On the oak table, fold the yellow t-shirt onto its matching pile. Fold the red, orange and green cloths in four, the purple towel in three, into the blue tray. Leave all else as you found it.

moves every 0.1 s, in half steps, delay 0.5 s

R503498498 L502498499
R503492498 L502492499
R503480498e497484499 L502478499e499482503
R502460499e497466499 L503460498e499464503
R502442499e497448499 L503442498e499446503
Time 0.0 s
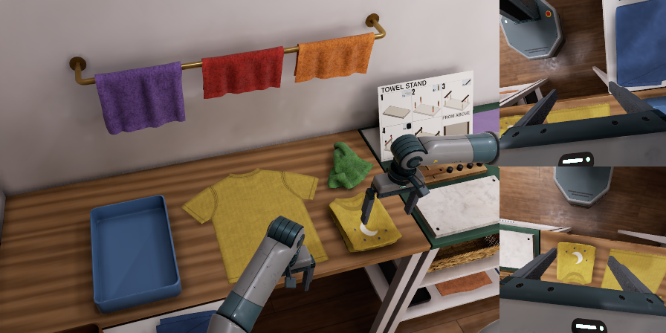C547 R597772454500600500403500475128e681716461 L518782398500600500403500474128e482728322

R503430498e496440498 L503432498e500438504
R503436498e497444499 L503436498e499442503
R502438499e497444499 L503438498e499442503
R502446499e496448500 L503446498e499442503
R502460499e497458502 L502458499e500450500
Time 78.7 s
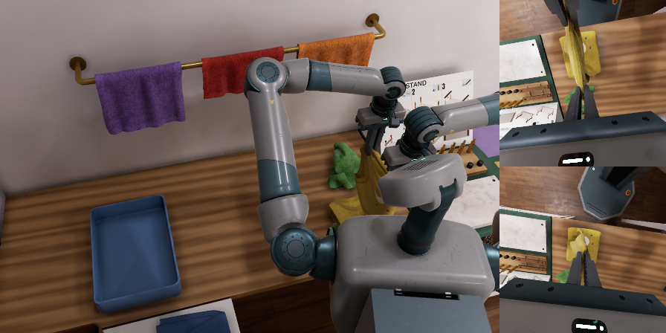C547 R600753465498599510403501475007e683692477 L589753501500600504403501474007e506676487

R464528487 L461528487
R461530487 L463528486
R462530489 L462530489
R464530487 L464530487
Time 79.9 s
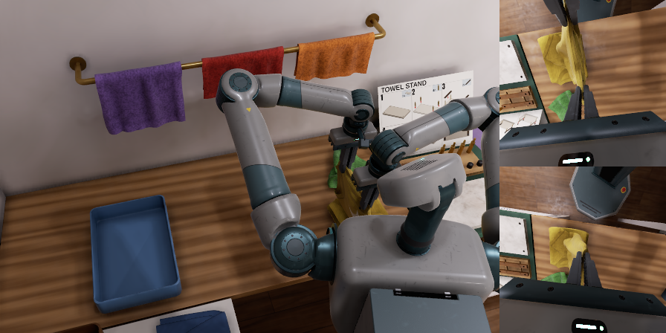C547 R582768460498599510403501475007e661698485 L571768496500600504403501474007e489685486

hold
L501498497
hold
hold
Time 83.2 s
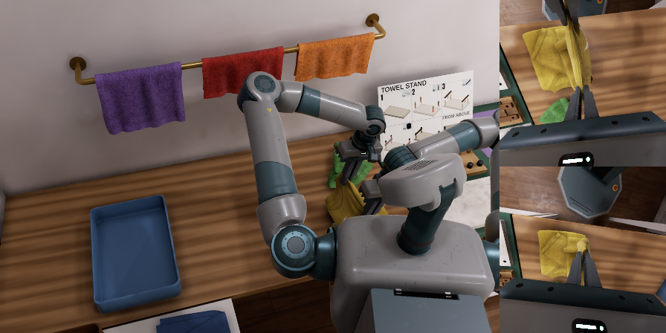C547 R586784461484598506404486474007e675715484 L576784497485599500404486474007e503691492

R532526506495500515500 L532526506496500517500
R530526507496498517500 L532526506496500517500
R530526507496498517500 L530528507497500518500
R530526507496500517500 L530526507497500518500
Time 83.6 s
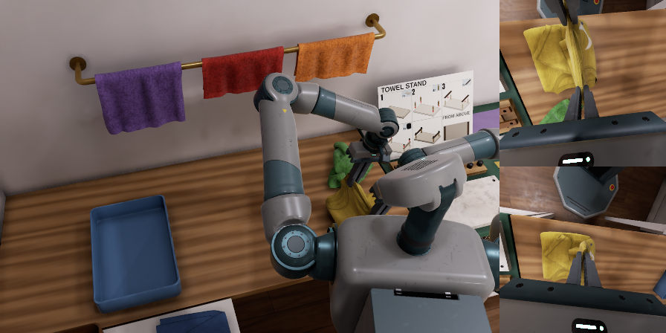C547 R592788463476597505406478474007e688722479 L582788498478598498406478475007e515694495

R530526507495500518500 L529528505496500517500
R530528507495500518500 L529528505496500517500
R530528507496500519500 L530528507496500517500
R529528505496500519500e565524431 L529528508497500518500
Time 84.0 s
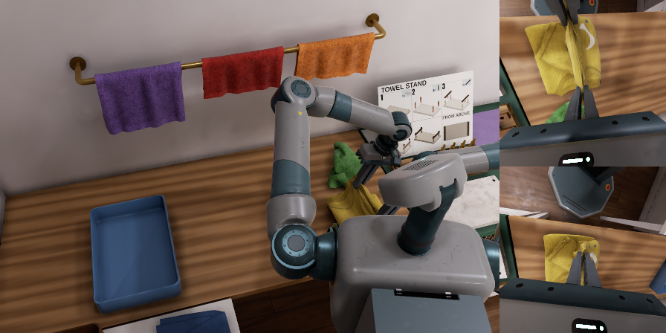C547 R597792464468595502408470474007e701729472 L587792500470595495408469475007e527697496

R528528506496500519500e559524432 L528528506496500519500
R527530505496498519500 L527528505496500519500
R525530506496498519500 L524530504496500519500
R525532506496498519500 L525530506497500521500
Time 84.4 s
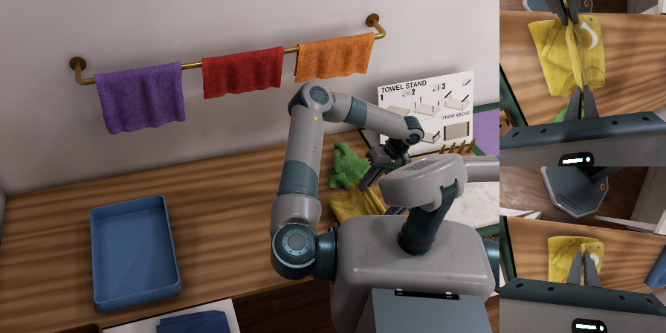C547 R603797465459591499412460475007e713736462 L592797501461592493412460476007e539702496

R522528505496500519500 L522530505496502519500
R517520504497500514500 L517522504
L508512502500502507500
hold
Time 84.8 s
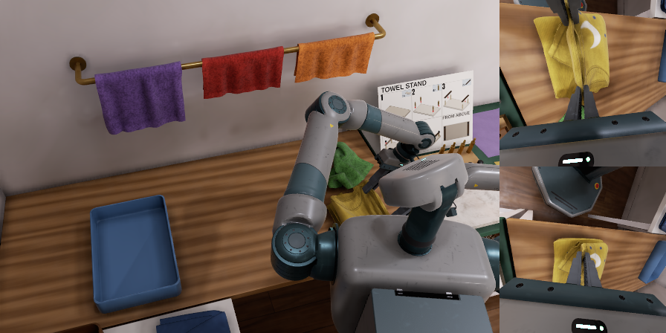C547 R607802466450586497417450475007e723740451 L597802502451587490416450477007e551709494

R499500498 L496500498501500502500
hold
hold
L499498498
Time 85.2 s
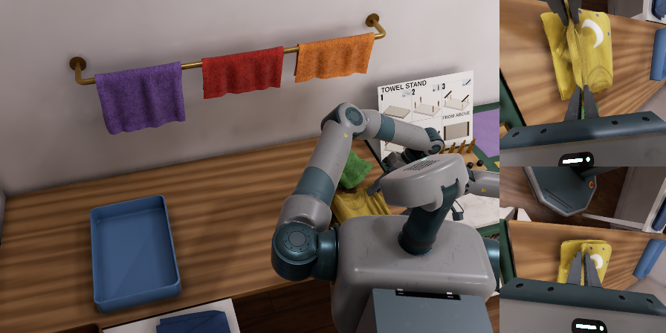C547 R611806467442581494422442476007e729744442 L601806503443581488421442478007e562717491

hold
R496498498
R493498497
hold
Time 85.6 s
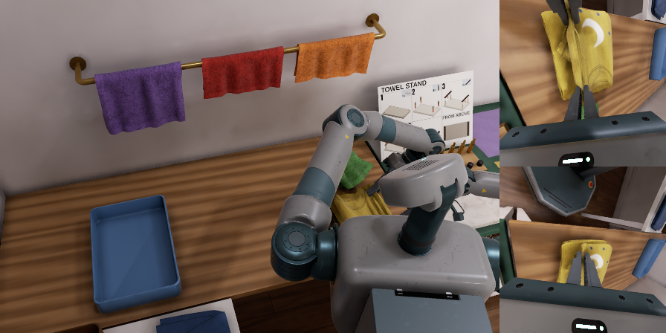C547 R611807468441581494422442476007e729744441 L601807503442581489422442478007e564717491

hold
hold
R502500499499500503500 L502498499498500501500
R507502500499500506500 L507500500498500504500
R511504502499500506500 L512502500499500506500
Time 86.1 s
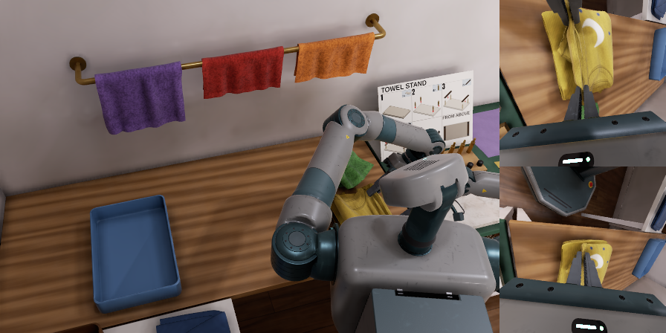C547 R611807468441581494422442476007e729744441 L601807503442581489422441478007e564718491

R513502501499500506500 L513502501499500506500
hold
R504500500499500503500 L503500501499500503500
hold
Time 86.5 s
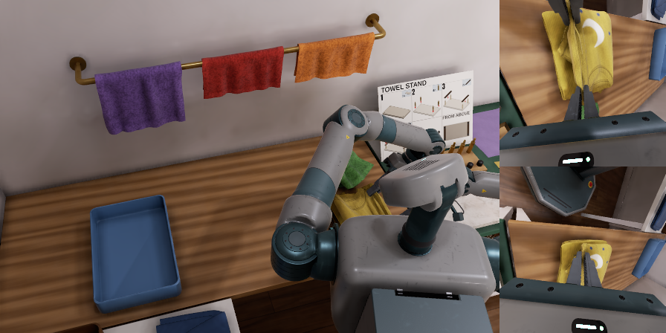C547 R611807468441580494423441476007e729745441 L601807504442581488422441478007e564718491

hold
hold
hold
R493494497500500500523 L493494497500500500523e503494498
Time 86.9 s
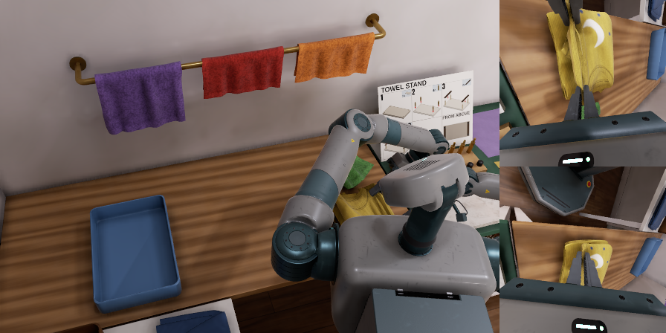C547 R613807468439579494424439477007e731745438 L603807504440579487424439479007e568720489

R490492495 L490492495
R488492496
L492494495
hold
L496496498
